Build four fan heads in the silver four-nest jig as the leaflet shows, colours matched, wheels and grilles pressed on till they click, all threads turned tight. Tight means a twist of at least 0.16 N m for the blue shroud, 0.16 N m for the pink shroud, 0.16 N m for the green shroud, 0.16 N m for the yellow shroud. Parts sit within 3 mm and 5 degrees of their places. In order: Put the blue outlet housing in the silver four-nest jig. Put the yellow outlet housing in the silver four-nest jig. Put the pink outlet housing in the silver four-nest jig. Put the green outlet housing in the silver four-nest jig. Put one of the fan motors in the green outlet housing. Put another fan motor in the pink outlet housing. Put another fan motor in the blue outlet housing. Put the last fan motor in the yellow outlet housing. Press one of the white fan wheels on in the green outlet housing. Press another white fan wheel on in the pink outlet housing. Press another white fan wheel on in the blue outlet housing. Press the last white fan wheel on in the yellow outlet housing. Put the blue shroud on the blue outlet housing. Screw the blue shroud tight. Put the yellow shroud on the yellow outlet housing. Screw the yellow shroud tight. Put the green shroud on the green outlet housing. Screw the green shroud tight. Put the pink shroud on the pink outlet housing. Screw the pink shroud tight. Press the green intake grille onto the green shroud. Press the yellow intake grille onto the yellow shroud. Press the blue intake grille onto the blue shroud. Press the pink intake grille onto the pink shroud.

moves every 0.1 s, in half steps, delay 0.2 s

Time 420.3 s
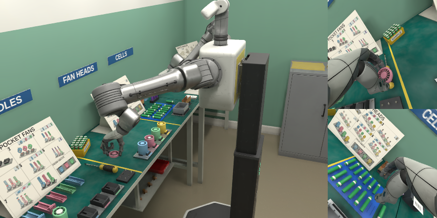C523 R491673750499600500401499513056t513515634i525587636m507587636r489543571e584568737 L432690561500600500597500475045t514480634i526418635m507419635r489454561e451589482

L574498597502552499500t504458485e467516568
L573498598502552499500t504458485e469518577
L574498597502552499500t504458485e469514582
L573500595502552499500t504458485e472510592
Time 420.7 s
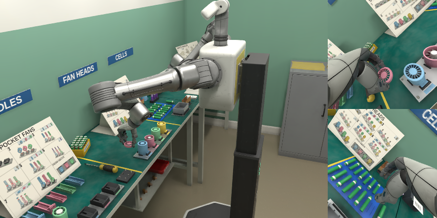C523 R491673750499600500401499513056t513515634i525587636m507587636r489543571e584568737 L451689586500600500576500435045t514480634i526418635m507419635r489453560e442592499

L571502592502550499500t503458485e474504598
L567504587502546499500t503458485e479504594
L552508568502532499500t503458485
L537510548502518499500t503458485
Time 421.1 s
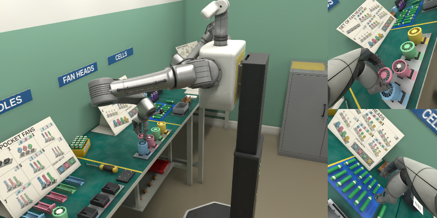C523 R491673750499600500401499513056t513515634i525587636m507587636r489543571e584568737 L464689604500600500550500413045t514480634i526419635m507419635r489453560e437594515

L519506521t503458485
L506500505t503458485
Lt503458485
Lt503458485
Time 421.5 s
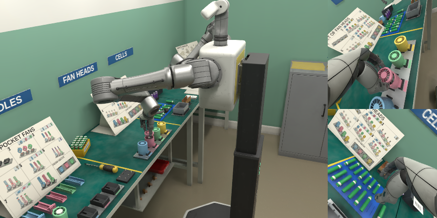C523 R491673750499600500401499513056t513515634i525587636m507587636r489543571e585568737 L471691613500600500539500408045t514480634i526419635m507419635r489453560e436596528

L500500497t503458485
Lt503458485
Lt503458485
L501500494t503458485
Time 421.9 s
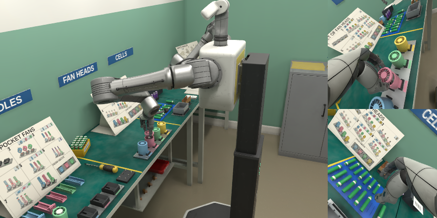C523 R491673750499600500401499513056t513515634i525587636m507587636r489543571e584568737 L471691613501600500539500408045t514480634i526419635m507419635r489453560e436597528

Lt503458485
L500498497t503458485
Lt503458485
Lt503458485
L502502499t503458485
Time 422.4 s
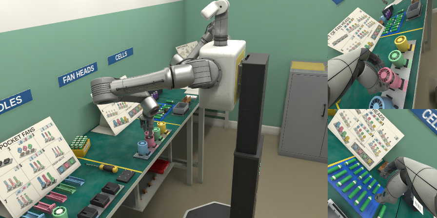C523 R491673750499600500401499513056t513515634i525587636m507587636r489543571e584568737 L471691613501600500539500408045t514480634i526419635m507419635r489453560e436597528

L502510499t503458485
L502516496t503458485
L502514496t503458485
L502512499502500499500t503458485
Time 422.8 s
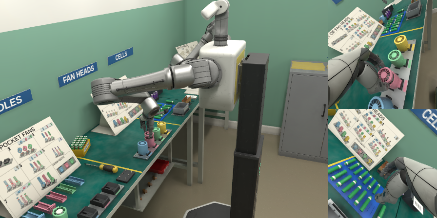C523 R491673750499600500401499513056t513515634i525587636m507587636r489543571e584568737 L471693613501600500539500408045t514480634i526419635m507419635r489453560e436598528

L502512499t503458485
L500512497t503458485
L500512497t503458485
L500512497t503458486
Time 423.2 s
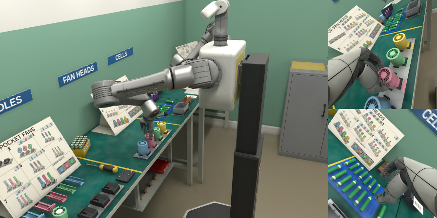C523 R491673750499600500401499513056t513515634i525587636m507587636r489543571e584568737 L471696613501600501539500408045t514480634i526419635m507419635r489453560e437601528

L500516497t503458486i498522495m500520494
L500522497t503458485
L502524496t505457485m499521493
L502522496t505457485m499520494
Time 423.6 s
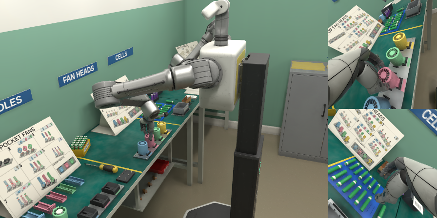C523 R491673750499600500401499513056t513515634i525587636m507587636r489543571e584568737 L471697613501600501539501408045t513481634i526420635m507420634r489453560e437602527

L502522496t505457485
Lt505457485
Lt505457485
Lt505457485
L502518496t502477496i499510499m500510498
L502510496t500500501i500500501m500501500
L502506496t500501500i500499500m500499500
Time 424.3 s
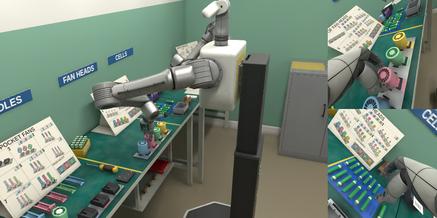C523 R491673750499600500401499513056t513515634i525587636m507587636r489543571e584568737 L471697613501600501539501408045t513482634i526420635m507420634r489453560e437602527

L504502495
L504496495t500499499i500500499m500499500
Lt500500499i500499500m500499500
L503496498t499504500i500496500m500495500
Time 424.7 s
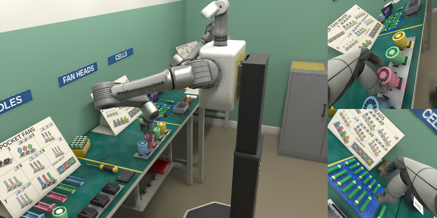C523 R491673751499600500401500513056t513515634i525587636m507587636r489543571e584568737 L471698613501600501539500408050t513484634i526418635m507419634r489453560e437602527

L502496499t499507500i499491500m500490500r500502505
L500486497t499508500i499489500m500489501r500503507
L499468496t499505500r500503507
L494454479i500497501m500497501r500501506
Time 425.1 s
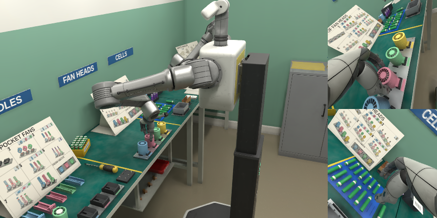C523 R491673750499600500401499513056t513515634i525587636m507587636r489543571e585568737 L471697613501600501539500408062t512489633i526411635m507411634r489455563e437602527

L485448451
L475450428500502500500t500499500i500501500
L472454418r500500501
L471456414
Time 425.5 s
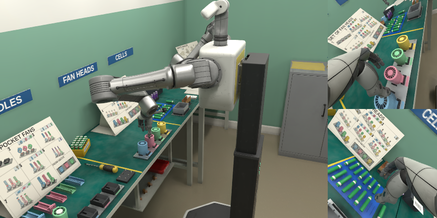C523 R491673750499600500401499513056t513515634i525587636m507587636r489543571e584568737 L468687606501600501539500408071t512493633i525406636m507406635r489457571e436593521

L471456414498500501500e528424418
L473456415e534420423
L472454418
L474462427
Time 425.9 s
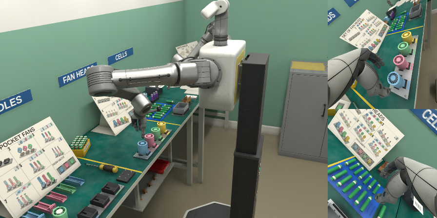C523 R491673750499600500401499513056t513515634i525587636m507587636r489543571e584568737 L461676586500600501538501408069t512492633i525406635m507406635r489457571e443574497

L480474442
L486486463
L495494484
L499498496
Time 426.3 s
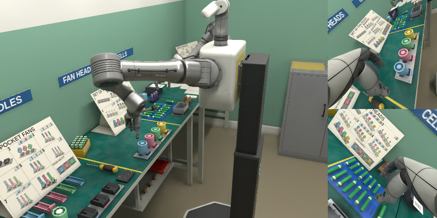C523 R491673750499600500401499513056t513515634i525587636m507587636r489543571e584568737 L456670573500600501538501408069t512492633i525406635m507406635r489457571e451563485

hold
L502500499500502500500
hold
hold
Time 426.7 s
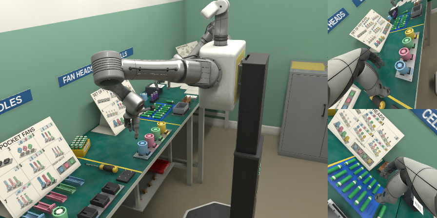C523 R491673750499600500401499513056t513515634i525587636m507587636r489543571e584568737 L456669573500600500538500408069t512492633i525406635m507406635r489457571e451562485

hold
hold
hold
hold
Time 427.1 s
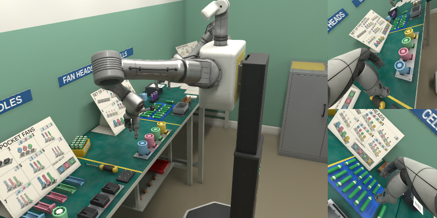C523 R491673750499600500401499513056t513515634i525587636m507587636r489543571e584568737 L456669573500600500538500407069t512492633i525406635m507406635r489457571e451562485

hold
hold
hold
hold
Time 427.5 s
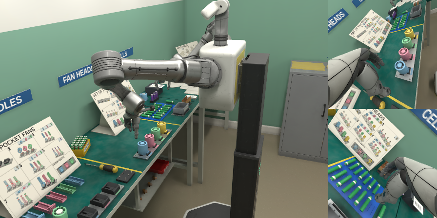C523 R491673750499600500401499513056t513515634i525587636m507587636r489543571e584568737 L456669573500600500538500407069t512492633i525406635m507406635r489457571e451562485

done
